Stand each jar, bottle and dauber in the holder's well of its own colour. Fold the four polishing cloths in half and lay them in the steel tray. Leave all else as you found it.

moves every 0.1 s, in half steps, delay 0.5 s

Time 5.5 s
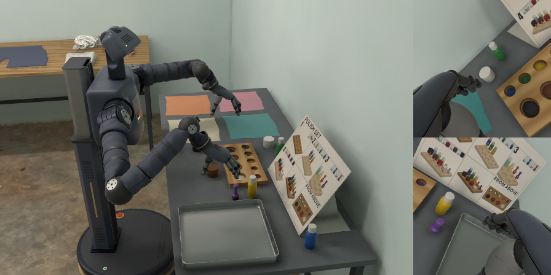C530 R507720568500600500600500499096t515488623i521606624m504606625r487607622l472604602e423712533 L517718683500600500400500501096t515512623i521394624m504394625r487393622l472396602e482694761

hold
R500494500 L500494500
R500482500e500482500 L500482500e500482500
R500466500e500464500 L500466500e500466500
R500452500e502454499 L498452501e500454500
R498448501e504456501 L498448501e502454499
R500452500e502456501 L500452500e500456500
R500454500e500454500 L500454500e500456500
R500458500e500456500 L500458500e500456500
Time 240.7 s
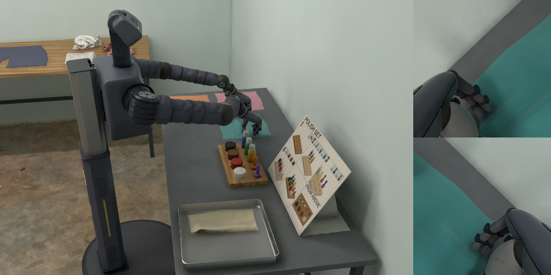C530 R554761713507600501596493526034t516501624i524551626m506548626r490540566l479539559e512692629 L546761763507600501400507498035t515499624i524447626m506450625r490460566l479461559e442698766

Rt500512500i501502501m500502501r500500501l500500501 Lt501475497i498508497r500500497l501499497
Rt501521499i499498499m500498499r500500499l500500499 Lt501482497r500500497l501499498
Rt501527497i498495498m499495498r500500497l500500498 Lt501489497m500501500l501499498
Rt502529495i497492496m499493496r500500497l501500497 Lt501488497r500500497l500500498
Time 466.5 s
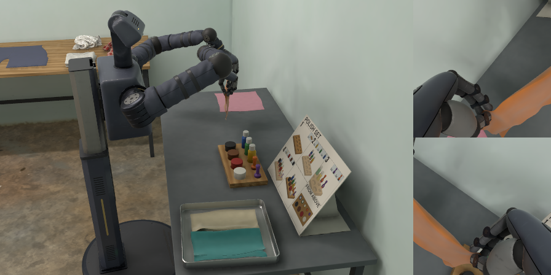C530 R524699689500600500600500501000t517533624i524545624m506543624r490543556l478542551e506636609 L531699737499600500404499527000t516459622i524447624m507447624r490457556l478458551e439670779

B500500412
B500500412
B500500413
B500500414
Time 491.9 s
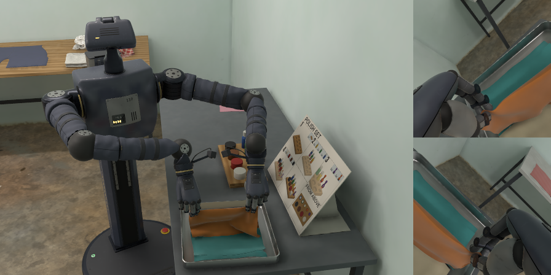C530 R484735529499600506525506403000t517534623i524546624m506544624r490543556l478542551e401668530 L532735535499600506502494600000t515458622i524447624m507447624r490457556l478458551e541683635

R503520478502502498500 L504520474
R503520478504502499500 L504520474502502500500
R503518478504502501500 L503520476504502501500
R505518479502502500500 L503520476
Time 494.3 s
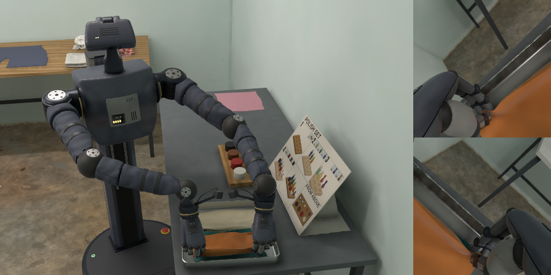C530 R487756506499599517521517404000t517534623i524546624m506544624r490543556l478542551e404686534 L536756510499598518506482598000t515458622i524447624m507447624r490457556l478458551e522691600

R498500500
L498500500
hold
hold
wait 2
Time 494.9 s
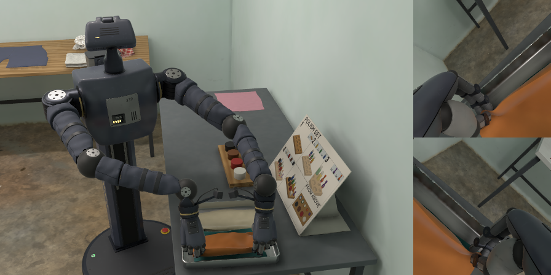C530 R487756506499599517521517404000t517534623i524546624m506544624r490543556l478542551e404686534 L536756509499598518506483598000t515458622i524447624m507447624r490457556l478458551e521691600

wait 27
R500504498i496493497 L500506498500502500500t502486495
R501508496t500512496i498499499m500502498r500499502l500499501 L501510496500502502500t501493498i499502499m499501499r500501502l500500501
R501508496t499501500i501511502m501514501r500499504l501498505e503514505 L499508496t500505500i500493500m499493500r500501504l501502505
R500504498t498495501i501517501m501519501r500498505l501497506 Lt499513502i500488501m500488501r500502508l500501505
Rt498492502i500518501m500519502r500499504l501499506 Lt499514502i500488501m500486502l500501504
Rt499493501i499511500m500515502 Li500493501m500486503r500500504
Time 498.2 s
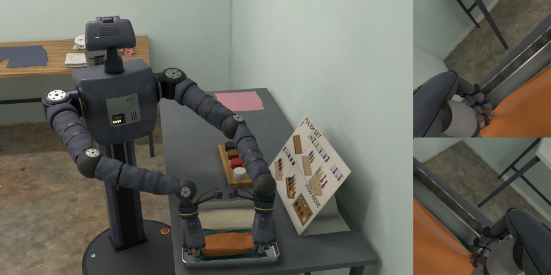C530 R487756505499599517521517404000t517534623i524546624m506544624r490543556l478542551e404686534 L536756509499598518506483598000t515458622i524447624m507447624r490457556l478458551e521691600

R499502496502500500500t500497500i499504500m500511502r500500502l500500502 L499504496t500503500m500488502r500500502l500500502
Rm500509502r500500502l500500502 Lm500490502r500500502
Rr500500502
Rr500500502 Lm501493502l501500501
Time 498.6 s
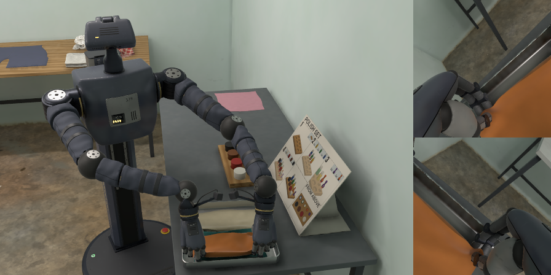C530 R487757505499599517521517404010t515533624i525558626m506556623r490541561l479539556e404688535 L536757509498599517507483598010t515466624i524438625m506443623r490459562l478460556e520692599

hold
Rm501503501r500499501
R499502494r500499501 L497502495l500501501
R500496490500500500500 L495498493500502500500
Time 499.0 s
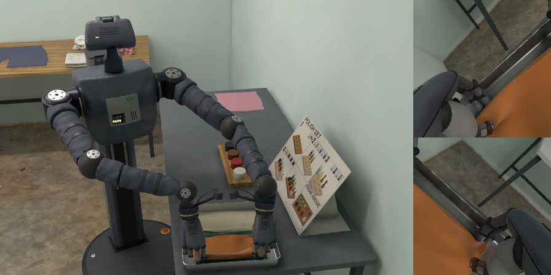C530 R487757506499598517521517404023t515528624i524566626m506567625r490541564l478539559e404688535 L536757509499599517507483598022t515472624i524434626m506435625r490459565l478460558e520692599

R501488488498500500500m500502501e500502498 L496490489
R500476490496500501500e497502497 L498476491498500500500m500497501
R501468496494500501500 L499464496494500499500
R502458500492500498500m500498499 L500456502492500498500m500501500e527480524
R501452504490500500500m500497499 L501452506490500500500m500504499e531480527
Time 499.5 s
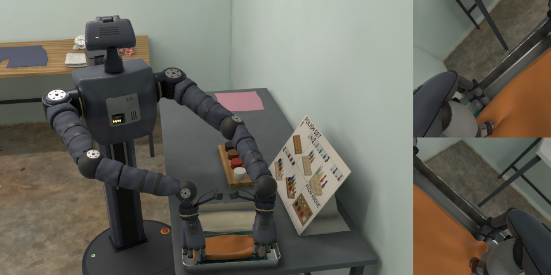C530 R487757505499598517521517404024t515528624i524566626m507568626r490540566l478539560e404687535 L536757509499599517507484598024t515472624i524434626m507432626r490459566l478461559e520692599

R498454510490498500500m500497499 L500452510490500500500m500505499e533480538
R497456516490498500500 L497456516490498500500e534486540
R496458520492500500500 L497458524492498500500
R498460526492500500500 L496462528492498500500
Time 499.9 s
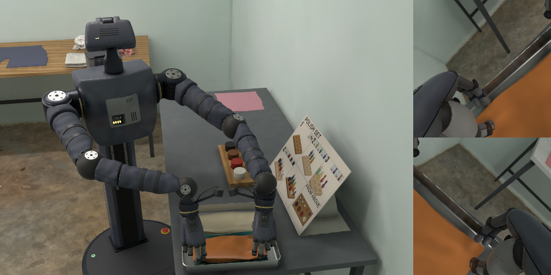C530 R487750503499599513521513403024t515528624i524566626m506569626r490540566l478539560e403686534 L536751507500599513507487599025t515472624i524434626m507430627r490459566l478461559e523689601

R498468526492498498500 L498466528492498500500
R497474522494498499500 L496474526494500501500
R497484516 L498482518496500501500
R497490512498500502500 L497490512
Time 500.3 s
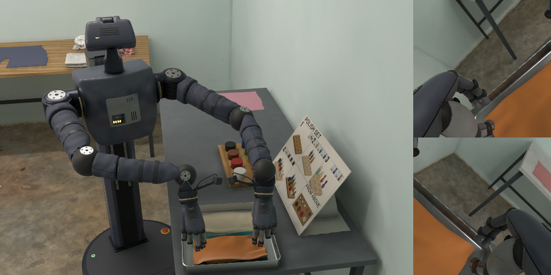C530 R487741506499600505522505403023t515528624i524566626m506566625r490540566l478539560e401681531 L535741510500600506506494600023t515472624i524434626m507434626r490459566l478461559e530686610

L499494506
R502498502 L500498502500500500500
hold
hold
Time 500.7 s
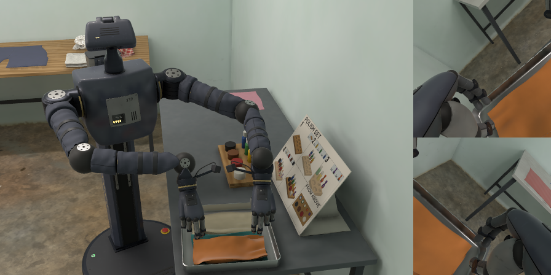C530 R486735511500600501523501403023t515528624i524566626m506566625r490540566l478539560e400678530 L535735515500600501505499600022t515472624i524434626m507435626r490459566l478461559e535684618

R494494499498498500500t500496500i500504500m500504500 L495494505500498500500t500504500i500496500m500496500
R490486500498494500500t500487500i500513500m500513500 L492488508498494500500t500513500i500488500m500487500
R485478501496492499500t500487500i500513500m500513500 L487478513496492499500t500513500i500487500m500487500
R483474502497492497500 L482472517494490499500
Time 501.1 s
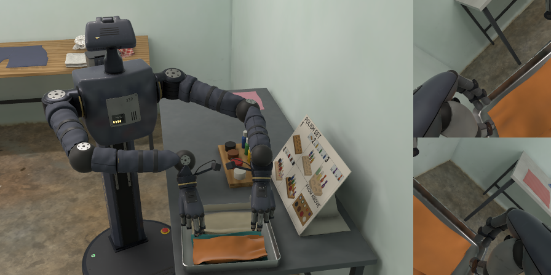C530 R487734511499600500523500403023t515528624i524566626m506566625r490540566l478539560e400678530 L535734516500600500505500600022t515472624i524434626m507435626r490459566l478461559e536684619

R478470499495490497500 L479468520494486499500
R478466499494488499500 L479468522494486499500
R479468502494490499500 L481470520494488499500
R481474502496492499500e474482490 L484474517496490501500
